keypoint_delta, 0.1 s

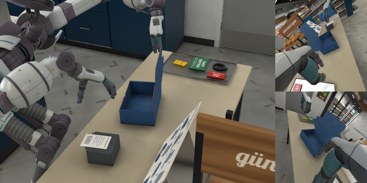R -224 901 1270, 0 100 0, 95 0 31, 119, tips 21 -14 152, 30 130 153, 6 130 155. L 61 916 1732, 6 100 1, -5 0 100, 25, tips 21 -35 153, 30 -81 154, 5 -80 154. Base. Camera 1084, -3 57 82, 100 4 0

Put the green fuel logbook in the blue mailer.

R500500500t500500501i500500501m500500500 L515505504496500506504500497t500503500i500498500m501497500 B500500500
